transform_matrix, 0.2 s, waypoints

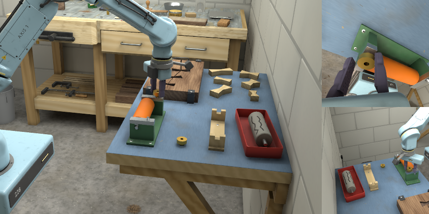R 524 282 89, 0 0 -100, 66 -75 -1, 38. Camera 683 -867 571, -12 90 -42, 99 15 3
matrix: 0.751 0.661 -0.003 0.524 0.661 -0.751 0.005 0.282 0.001 -0.005 -1.000 0.089; gripper: 0.038

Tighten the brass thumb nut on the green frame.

matrix: 0.727 0.686 -0.009 0.525 0.686 -0.727 0.011 0.282 0.001 -0.014 -1.000 0.089
